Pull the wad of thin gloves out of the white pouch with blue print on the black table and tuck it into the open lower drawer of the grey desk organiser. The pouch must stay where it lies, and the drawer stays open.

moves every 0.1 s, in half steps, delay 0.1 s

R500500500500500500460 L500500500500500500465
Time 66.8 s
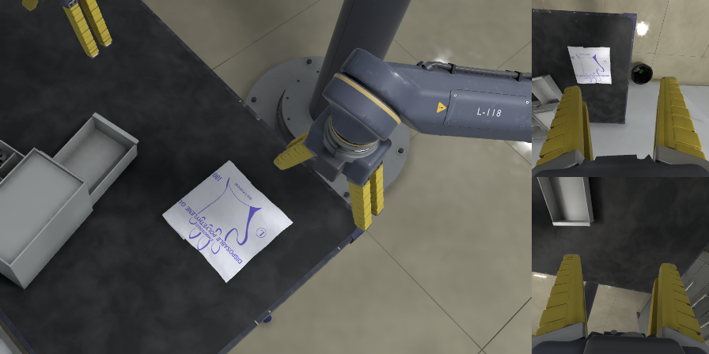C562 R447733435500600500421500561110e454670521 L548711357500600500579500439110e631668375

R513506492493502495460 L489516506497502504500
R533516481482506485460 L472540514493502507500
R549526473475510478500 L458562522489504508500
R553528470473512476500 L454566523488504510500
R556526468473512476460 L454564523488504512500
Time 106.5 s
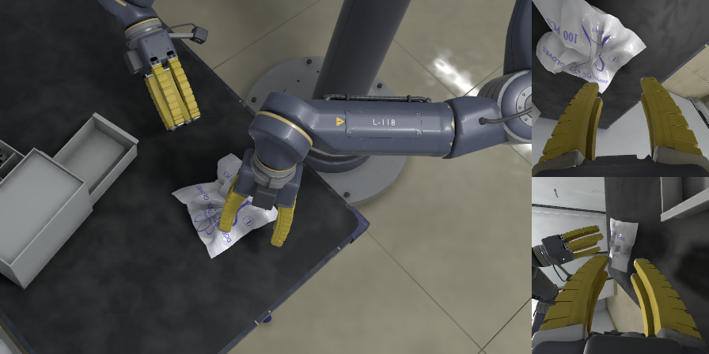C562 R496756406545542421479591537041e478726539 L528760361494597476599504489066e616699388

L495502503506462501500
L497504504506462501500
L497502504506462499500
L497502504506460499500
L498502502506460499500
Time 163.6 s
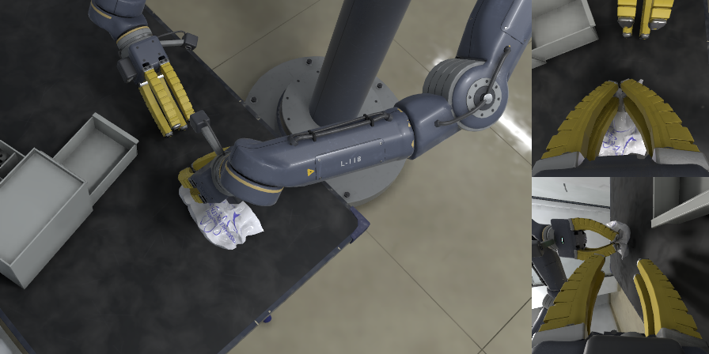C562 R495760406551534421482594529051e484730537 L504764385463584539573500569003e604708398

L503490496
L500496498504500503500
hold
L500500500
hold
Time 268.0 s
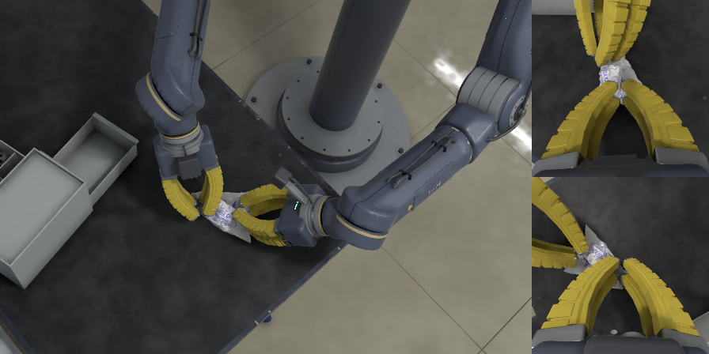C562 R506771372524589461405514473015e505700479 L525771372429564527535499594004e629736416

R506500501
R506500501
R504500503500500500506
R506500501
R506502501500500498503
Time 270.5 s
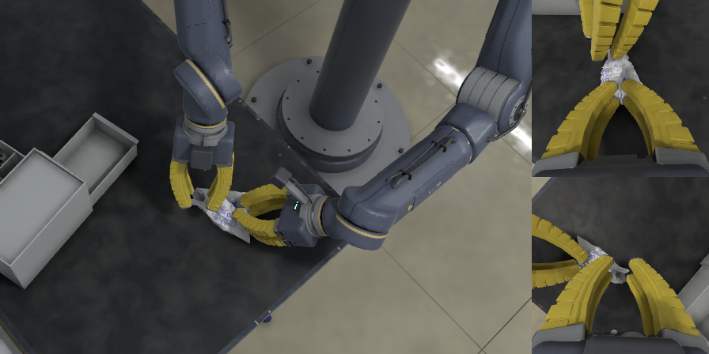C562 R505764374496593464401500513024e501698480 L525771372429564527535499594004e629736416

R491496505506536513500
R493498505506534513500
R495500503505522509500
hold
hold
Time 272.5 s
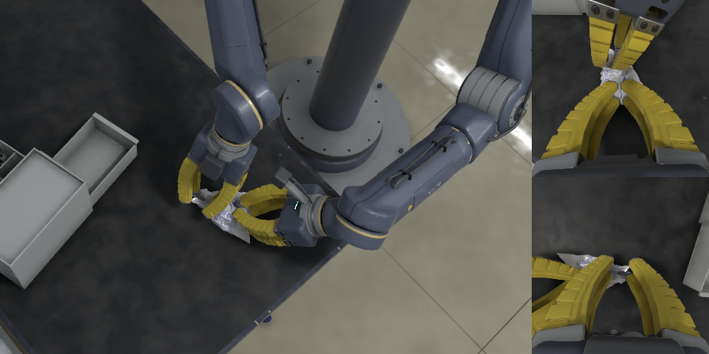C562 R507769375477594474412491547024e511699475 L525771372429564527535499594004e629736416

hold
hold
hold
R500500500
R500498500
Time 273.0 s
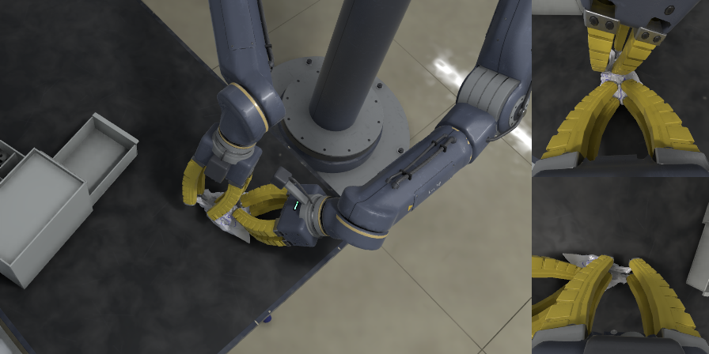C562 R508769374477594474412491547024e512698474 L525771372429564527535499594004e629736416

R498490500e490490498
R496478501
R493472503
R493472503500500498500
R496482499498502488500
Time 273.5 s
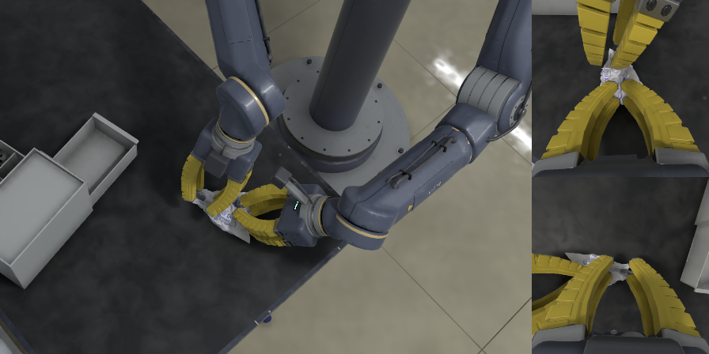C562 R507763375477594474412492547024e508696475 L525771372429564527535499594004e629736416

R501490494494506475500
R503494492491506468500
R506494491489506466500
R504494490489506468500
R502494490491506470500
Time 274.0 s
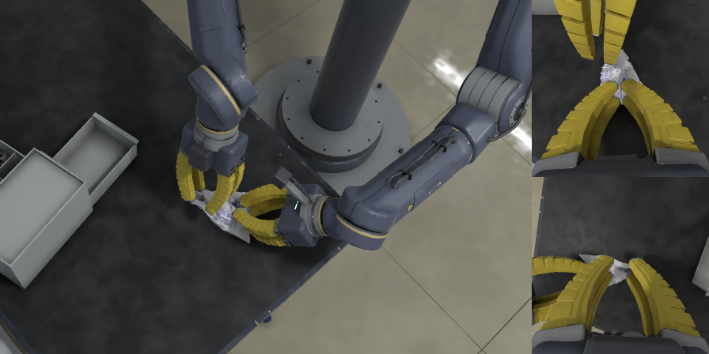C562 R507762373502594467417520552024e504697478 L525771372429564527535499594004e629736416

R503494494493504481500
hold
hold
hold
R500504500495500505483
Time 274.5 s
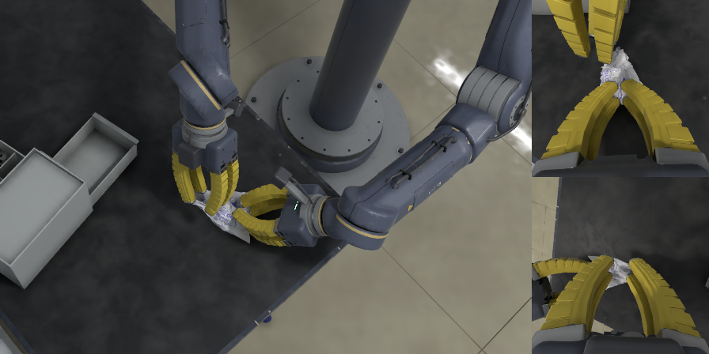C562 R508761372507593465419526552024e503698479 L525771372429564527535499594004e629736416

R500504498491502509500
R502506500488504512500
R504504499488504512500
R504504499486504514500
R502504498486504512500
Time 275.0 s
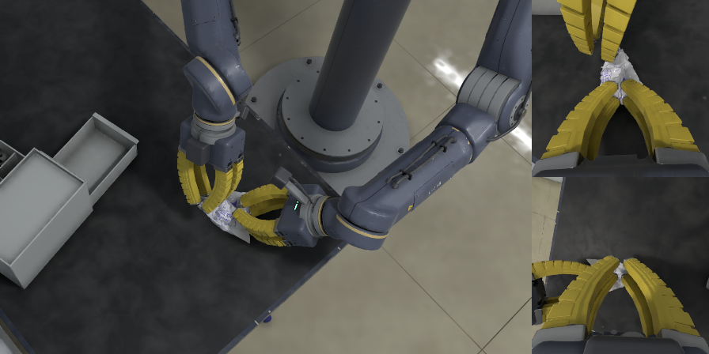C562 R508762372496589455418523552005e500703484 L525771372429564527535499594004e629736416

R502506500486504512500
R502504498488504512500e492512513
hold
R502500498495502503500
hold
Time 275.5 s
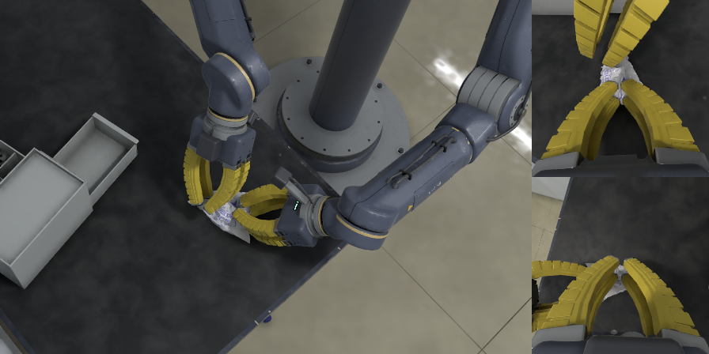C562 R509763372488585448418521553005e499706487 L525771372429564527535499594004e629736416

R500500500500500500500
hold
R500500500
hold
R500510498
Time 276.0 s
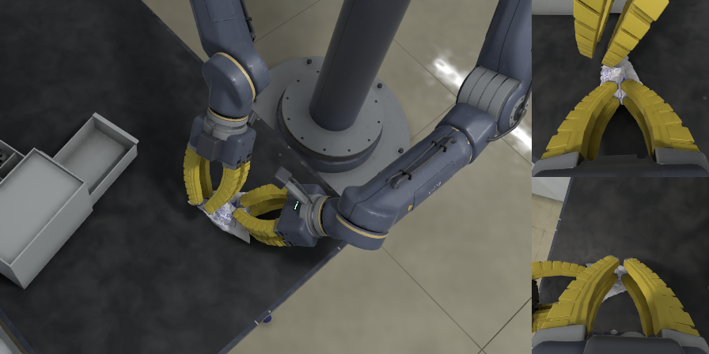C562 R509763372488585448418521553005e499706487 L525771372429564527535499594004e629736416

R503516496
R503520496
R500518498
R500518500
R500518502
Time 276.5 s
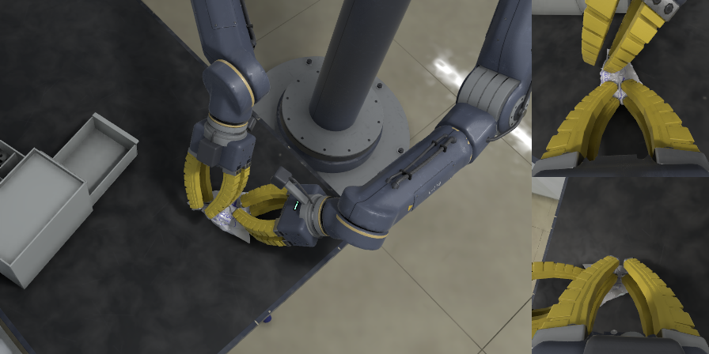C562 R509768371488585448418521553005e501707486 L525771372429564527535499594004e629736416

R500516500
R498516500
R500516500
R502516500
R502512500
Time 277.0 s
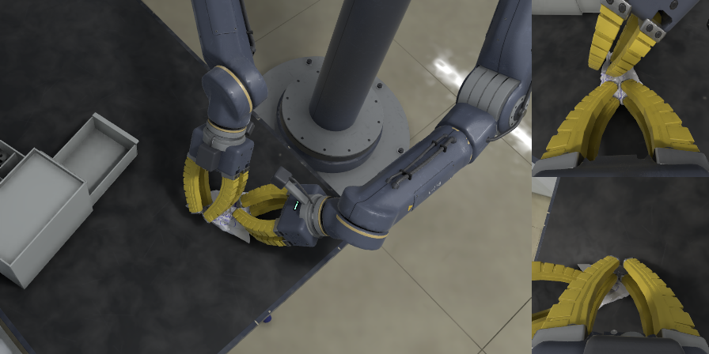C562 R509772371488585448418521553005e503708486 L525771372429564527535499594004e629736416

hold
hold
hold
R500504500500500500506
R500506500
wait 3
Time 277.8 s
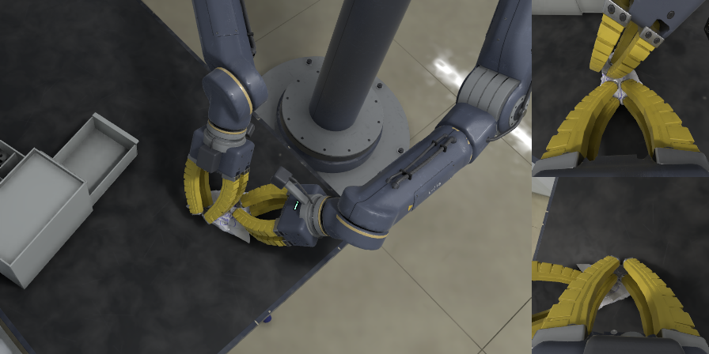C562 R509772371488585448417521553011e503709486 L525771372429564527535499594004e629736416

hold
R498506502500500500503
R493504503
R491504505502500502503 L500500500
R493504505
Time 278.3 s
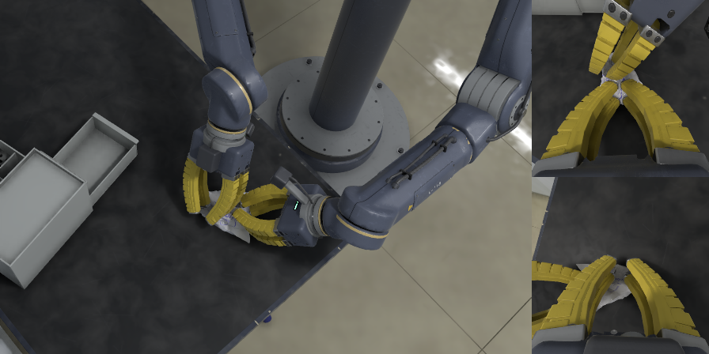C562 R509772372488585448417521553019e502709486 L525771372429564527535499594004e629736416

R495502503500500502503
R495502503
R495502503502500500503
R495502503
R495502503502500502503
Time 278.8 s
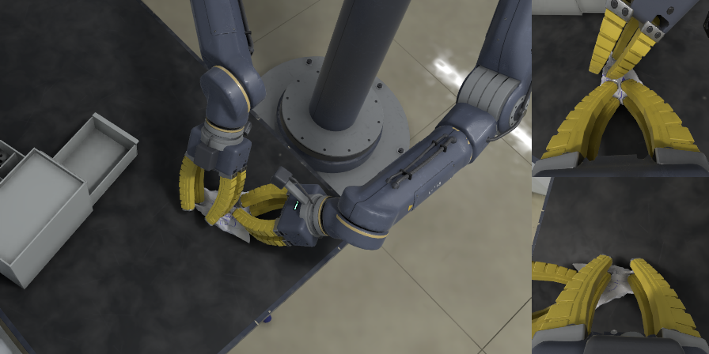C562 R507772372487585449417519553028e502708487 L525771372429564527535499594004e629736416

R495502503
R495502503500500502504
R493502503
R493502503
R493502503
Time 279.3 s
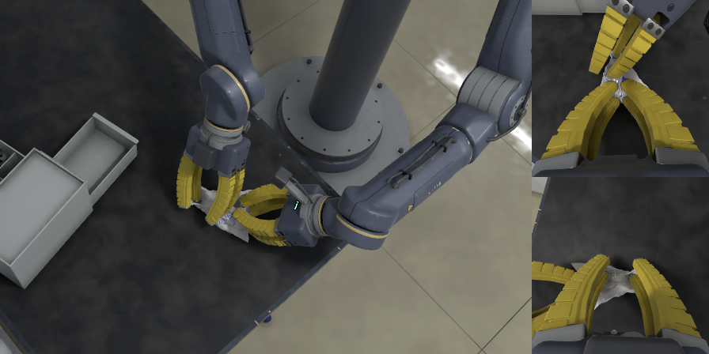C562 R507772373486585449417518553036e501709487 L525771372429564527535499594004e629736416

R493502503
L500500500500500500495
hold
hold
hold
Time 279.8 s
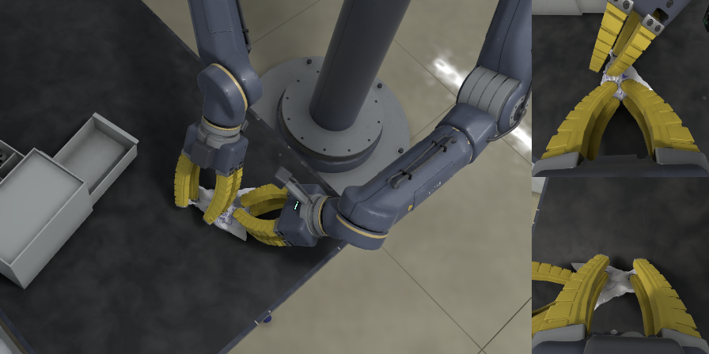C562 R506772373486585449417518553036e501709488 L525771372429564527535499594003e629736416

hold
hold
hold
hold
hold
R500500500 L507494497500500500516
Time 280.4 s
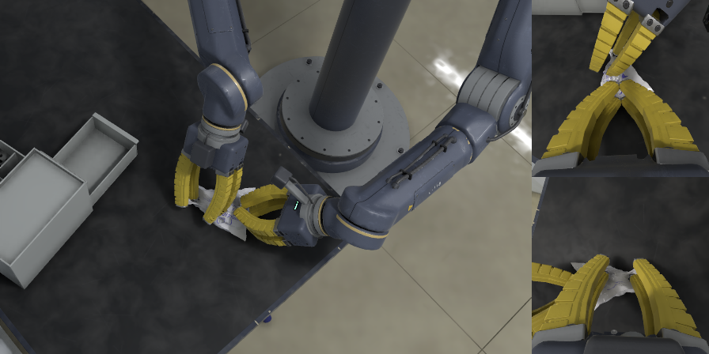C562 R506772373486585449417518553036e501709488 L525771372429564527535499594000e629736416

R500500500502500500500 L513490496
R500502500508500501500 L515486494
R500504500514498502497 L515488494
R500506500518498501496 L515486492
R500506500520498501510 L515488494
